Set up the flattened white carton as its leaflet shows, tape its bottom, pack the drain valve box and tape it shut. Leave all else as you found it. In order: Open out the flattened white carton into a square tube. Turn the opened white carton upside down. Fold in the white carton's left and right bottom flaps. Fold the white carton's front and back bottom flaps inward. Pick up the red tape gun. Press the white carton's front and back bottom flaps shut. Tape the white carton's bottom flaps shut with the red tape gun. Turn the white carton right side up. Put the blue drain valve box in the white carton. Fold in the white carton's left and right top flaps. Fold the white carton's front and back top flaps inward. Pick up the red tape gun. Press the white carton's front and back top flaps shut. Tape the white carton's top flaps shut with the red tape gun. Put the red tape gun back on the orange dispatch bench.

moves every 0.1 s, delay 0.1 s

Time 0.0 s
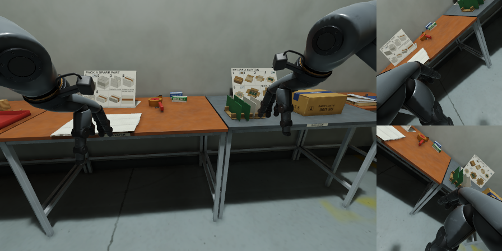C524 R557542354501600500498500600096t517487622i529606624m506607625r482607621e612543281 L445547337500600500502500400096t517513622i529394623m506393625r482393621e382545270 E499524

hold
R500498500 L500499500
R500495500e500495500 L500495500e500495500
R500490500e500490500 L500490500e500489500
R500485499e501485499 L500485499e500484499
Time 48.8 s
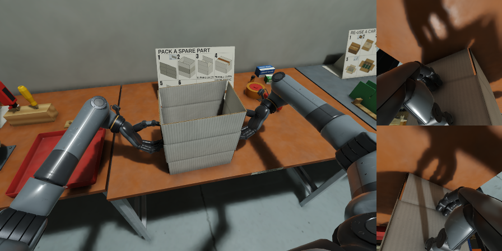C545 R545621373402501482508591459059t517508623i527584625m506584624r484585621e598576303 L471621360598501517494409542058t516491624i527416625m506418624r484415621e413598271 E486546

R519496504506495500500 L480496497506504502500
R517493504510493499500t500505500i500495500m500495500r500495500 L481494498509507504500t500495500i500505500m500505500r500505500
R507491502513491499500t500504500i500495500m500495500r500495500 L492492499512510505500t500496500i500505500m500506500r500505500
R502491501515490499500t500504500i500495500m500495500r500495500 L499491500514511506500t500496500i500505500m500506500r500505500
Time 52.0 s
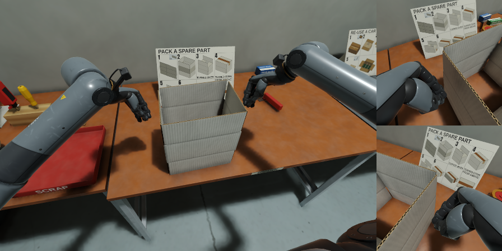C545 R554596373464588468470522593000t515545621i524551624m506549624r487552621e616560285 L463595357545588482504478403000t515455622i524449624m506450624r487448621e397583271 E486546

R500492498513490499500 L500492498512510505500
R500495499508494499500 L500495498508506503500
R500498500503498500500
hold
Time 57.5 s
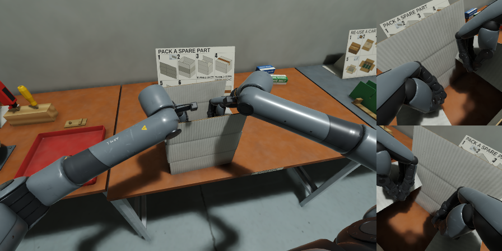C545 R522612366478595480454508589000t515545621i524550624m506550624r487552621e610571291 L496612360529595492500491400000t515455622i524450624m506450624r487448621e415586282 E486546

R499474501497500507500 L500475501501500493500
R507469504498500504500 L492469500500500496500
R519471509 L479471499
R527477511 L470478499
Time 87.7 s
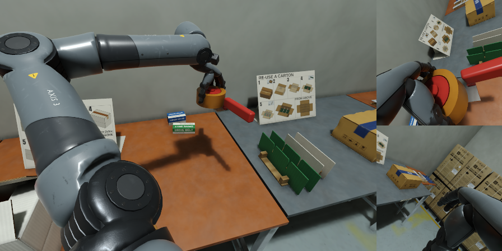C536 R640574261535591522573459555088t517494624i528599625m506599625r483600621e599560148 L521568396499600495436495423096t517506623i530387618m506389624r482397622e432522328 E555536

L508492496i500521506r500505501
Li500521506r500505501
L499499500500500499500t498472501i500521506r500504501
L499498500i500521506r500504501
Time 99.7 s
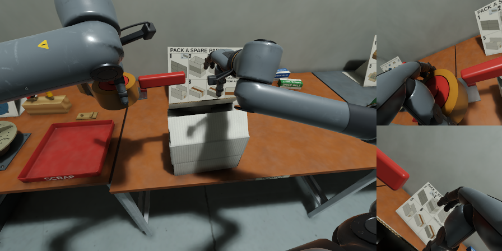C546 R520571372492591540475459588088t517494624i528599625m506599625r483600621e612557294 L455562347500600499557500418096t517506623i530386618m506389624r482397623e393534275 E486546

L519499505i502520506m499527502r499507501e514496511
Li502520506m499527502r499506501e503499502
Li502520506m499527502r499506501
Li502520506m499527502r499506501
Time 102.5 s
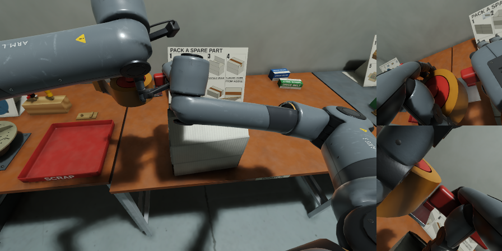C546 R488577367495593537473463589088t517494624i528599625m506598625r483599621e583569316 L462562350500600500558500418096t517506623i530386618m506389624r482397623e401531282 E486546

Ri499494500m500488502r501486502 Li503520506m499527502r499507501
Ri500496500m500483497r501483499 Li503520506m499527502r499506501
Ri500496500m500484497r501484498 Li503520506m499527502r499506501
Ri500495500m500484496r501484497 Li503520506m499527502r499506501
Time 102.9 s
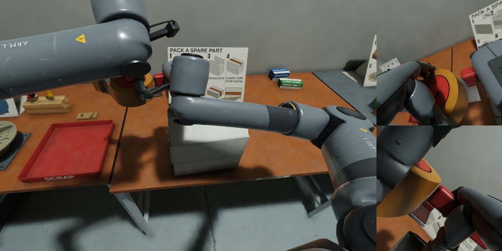C546 R488577367495593537473463589073t517494624i528591626m506577624r485578622e583569316 L462562350500600500558500418096t517506623i530386618m506389624r482397622e401531282 E486546

Ri500496499m500485494r501484496 Li503520506m499527502r499506501
Ri500497499m500485493r501485495 Li503520506m499527502r499505501
Rm500486493r501485494 Li503520506m499527502r499504501
Rm500487492r501486493 Li503520506m499527502r499504501
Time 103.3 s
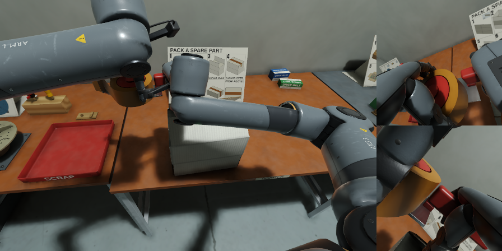C546 R488577367495593537473463589061t517494624i527586625m506557617r486557616e583569316 L462562350500600500558500418096t517506623i530386618m506389624r482397622e401531282 E486546

Rm500488491r501487492 Li503520506m499527502r499505501
Rm500488490r501488491 Li503520506m499527502r499505501
Rm500489489r501488490 Li503520506m499527502r499505501
Rm500490489r501489490 Li503520506m499527502r499505501
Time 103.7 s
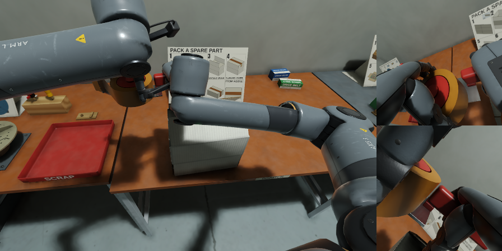C546 R488577367495593537473463589053t517494624i527586625m506542606r488541606e583569316 L462562350500600500558500418096t517506623i530386618m506389624r482397622e401531282 E486546

Rm500491488r501490489 Li503520506m499527502r499505501
R501499500m500492488r501491488 Li503520506m499527502r499505501
Rm500494488r500492488 Li503520506m499527502r499504501
Rm500497490r500494489 Li503520506m499527502r499504501
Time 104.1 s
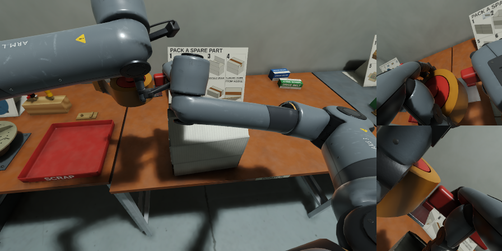C546 R488577367495593537473463589047t517494624i527586625m506530591r489528592e584569316 L462562350500600500558500418096t517506623i530386618m506389624r482397622e401531282 E486546

Rm500499493r500497491 Li503520506m499527502r499504501
Rm500501494r500497491 Lt499471501i503520506m499527502r499505502
Rt501505500m500501495r500505500 Li503520506m499527502r499506502
Rt502517500m500502495r499506501 Li503520506m499527502r499507502
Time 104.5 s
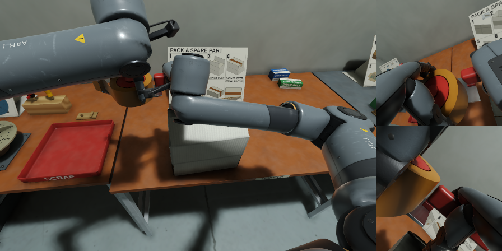C546 R488577367495593537473463589047t517495624i527586625m506529581r489524581e584569316 L462562350500600500558500418096t516506623i530386618m506388624r482396622e400531282 E486546

Rt504530501m500502495r500501495 Li503520506m498527502r499507501
Rt505536499m500502495r500498491 Li503520506m498527502r499507501
Rt505538493m500502495r500498491 Lt500471501i503520506m498527502r499507501
Rt506539485m500501494r500500493 Li503520506m498527502r499506502
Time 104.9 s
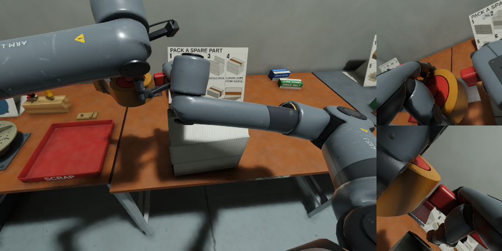C546 R488577367494593537473463589014t521528624i527586625m506531577r488526576e584569316 L462562350500600500558500418096t516506623i530386618m506389624r482397622e400531282 E486546

Rt506536480m500501493r500500493 Li503520506m498527502r499506501
Rt505531476r500500492 Li503520506m498527502r499507502
Rt505526471m500501493r500500492 Lt501471501i503520506m498527502r499507501
Rt504521468m500500492r500500491 Li503520506m498527502r499506501
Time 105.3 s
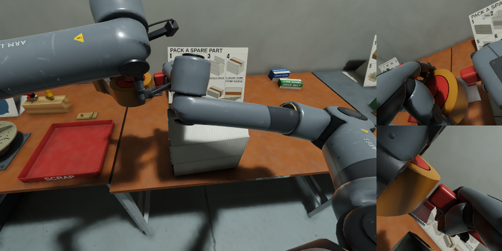C546 R488577367494593537473463589000t528567604i527586625m506532576r488527573e584569316 L462562350501600500558499418096t516506623i530386618m506389624r482397622e400531282 E486546

Rt504518469 Li503520506m498527502r499506501
Rt503515476r500500492 Li503520506m498527502r499506501
Li503520506m498527502r499506501
Ri499495500 Li503520506m498527502r499505501
Ri499488501 Li503521506m498527502r498505501
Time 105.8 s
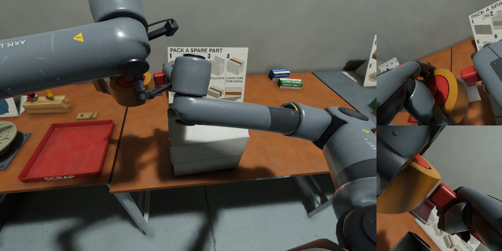C546 R488577367493592538473462588000t530573589i527586625m506532575r488527571e584569315 L462562350501600500558499418096t516506623i530386618m506388624r482397622e400531282 E486546

Ri499486500 Li503521506m498527502r498505501
Ri498483498 Li503520506m498527502r498505501
Ri498483498 Li503520506m498527502r498505501
Ri499483497 Li503520506m498527502r498505501
Ri499484497 Li503520506m498527502r498505501
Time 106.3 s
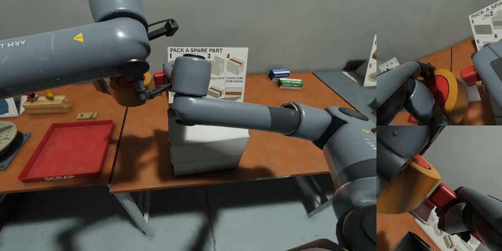C546 R488577367493592538473462588000t529573590i526576624m506532575r488527571e584569315 L462562350501600500558499418096t516506623i530386618m506388624r482397622e400531282 E486546

Ri499484497 Li503520506m498527502r498505501
Ri499484496 Li503520506m498527502r498505501
Ri499484496 Li503520506m498527502r498505501
Ri499484496 Lt501471501i503520506m498527502r498505501
Li503520506m498527502r498505501
Li503520506m498527502r498505501
L501500499t501477502i501516505m498519502r499504501
Lt500491502i501506503m499508502r499501500
Lt500501500i500500501m500499500r500499500
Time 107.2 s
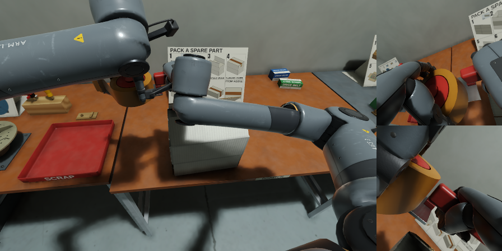C546 R488577367493592538473462588000t529571589i526571622m506532575r488527571e584569315 L462562350501600500558499418096t516506623i530386617m506388624r482396622e400531282 E486546

Li500500499m500499499r500499500
Lt500500501i500500499m500499498r500498500
Lt500501501i500500499m500499499r500498499
Lt501504499i501495496m500497497r500495497
Lt501513494i501488490m500493493r499488492
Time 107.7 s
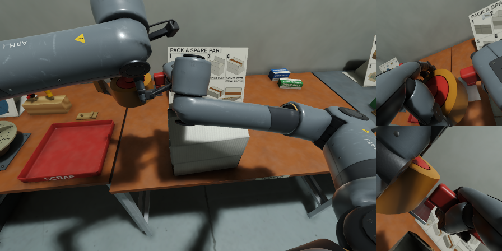C546 R488577367494592538472462588000t529571590i526571622m506532575r488527571e584569315 L463562350501600500558499418096t516511622i530383616m506385622r482393621e400531282 E486546

Lt501520490i502487490m500492491
Lt500514493i501492494m500493492r499491494
Lt500506497i500497499m500497497
Li500500501m500502502
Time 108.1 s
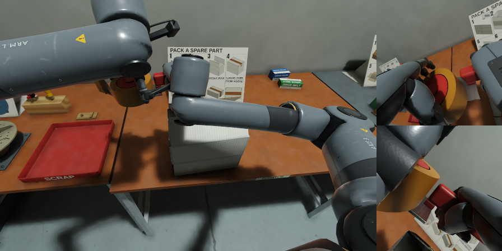C546 R488577367495593538473463589000t529571589i526571622m506532575r488526571e584568316 L463562350500600500558500418096t516528615i532370606m506376613r481381614e401531282 E486546

Lt500498501i500502502m500504504
Li500503503
Li499504504
Li499505504m500502501
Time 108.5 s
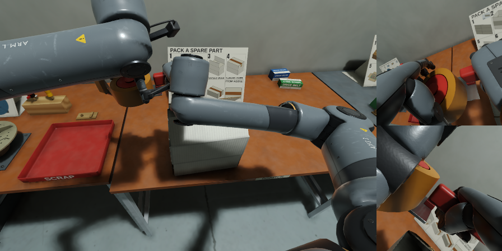C546 R488577367496593538473463589000t529571589i526571622m506532575r488526570e583568316 L463562350500600500558500418096t517527615i532372608m506378615r481380612e401531282 E486546

Li499505504m500502501
Li499505503m500502501
Li500504503m500502501
Li500503503m500502501
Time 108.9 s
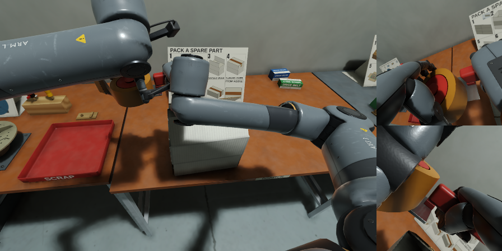C546 R488577367496592538473463589000t529571589i526571622m506532575r488526570e584568316 L463562350500600500558500418096t517527615i531377613m506379616r481380612e401531282 E486546

L500500499m500502501
Li500503502m500502501
hold
hold
L500487499t500497501r500504503e502483496
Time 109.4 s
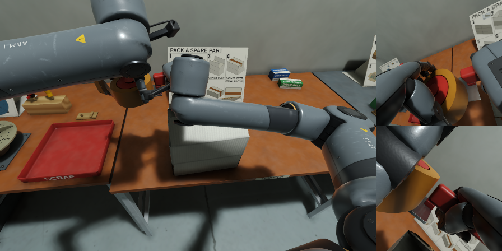C546 R488577367496592538472462588000t529571590i526571622m506532575r488526570e584568316 L462562350500600500558500419096t517527615i531380615m506380617r481380612e401531282 E486546

L500472499t500492504m500500499r501510507e504474494
L501460499t500491505m500499500r501511507e506470493
R503497501500500502500 L498456499500500501500t500493503m500499500r501512506e507470492
R516488513502497504500 L485460496r501512503e497478486
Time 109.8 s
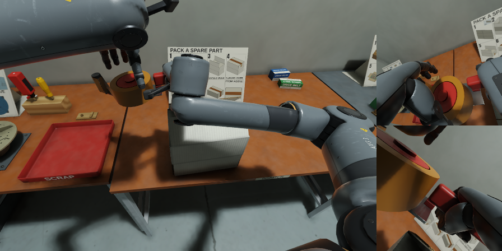C546 R488577367495592538473462588000t529571589i526571622m506532575r488526570e584569316 L462549350500600500558500418096t517519619i530381616m506380617r482389619e402522280 E486546

R530480526505494507500 L474470493t500495502r500504501
R537475530507493508500 L477481494r500504500
R540476530508493507500 L487489496r500502500
R541478530508493507500 L495496498t500495502
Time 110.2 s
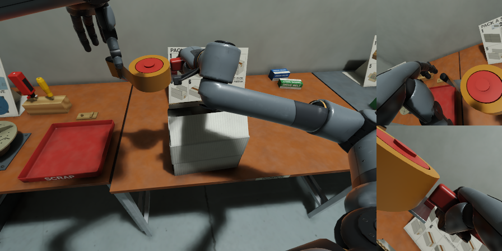C546 R500569378485588545468452582000t529571589i526571622m506532575r488526570e596566309 L454537348500600500558500418096t517514621i530381616m506380617r482398621e399515274 E486546

R542479529509494506500e530485473 L500500500
R542479528510494505500 L507506501501502499500
R541479526510494505500 L513512501502504498500t500498501
R542480525511495504500 L515514502502505497500t500497501
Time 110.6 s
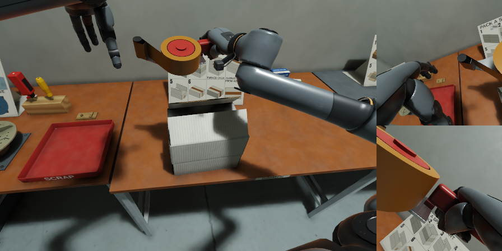C546 R518560392474579555464439571000t529571590i526571622m506532575r488526570e608560297 L455538348501600501556500417096t517510623i530381616m506380617r483399621e398516273 E486546

R543481524511496503500 L515514502501504497500t500488503i500505502m500504501r499487496
R544482523512496502500 L516514502502504497500t500498501i500502502m500503502r500501500
R545482522513496502500 L516515502502505497500t500501500i499507505m500508505r500503501
R546483520513496501500 L515515502502505498500i499510506m500511507
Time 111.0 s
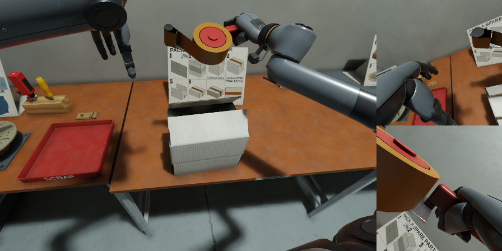C546 R537552403468567567461426555000t529571590i526571622m506532575r488526570e614557289 L462545349505600503550500414096t517503625i530384617m506383618r482395620e399519275 E486546

R546484518514496500500 L515514502502504498500i499513506m500512505e502503504
R546485516515497499500 L515514502502504497500i499511504m500512503
R546487514516497498500 L515514502502505497500t500486502m500502500r500497500
R544488511516497496500 L515515502501505497500t500501500m500502500r500500499
